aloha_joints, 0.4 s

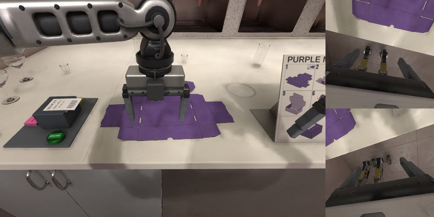R joints 49 88 -32 118 -73 96 -141, 339 -346 178, 7 24 -97, -10 -96 -24, 110. L joints 108 16 -93 95 -73 91 -101, 403 8 189, 0 0 -100, 0 -100 0, 110. Torso joints 395. Base. Head -1 38. Camera 126 -2 431, 79 -1 -62, -2 -100 0
[1.887, 0.286, -1.621, 1.662, -1.266, 1.582, -1.771, 1.00, 0.860, 1.534, -0.552, 2.063, -1.270, 1.670, -2.467, 1.00, 0.395, 0.000, 0.000, 0.000, -0.016, 0.666]

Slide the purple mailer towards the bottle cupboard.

[1.890, 0.286, -1.622, 1.662, -1.263, 1.582, -1.771, 1.00, 1.283, 1.343, -0.979, 2.029, -1.319, 1.625, -2.361, 1.00, 0.394, 0.000, 0.000, 0.000, -0.016, 0.667]
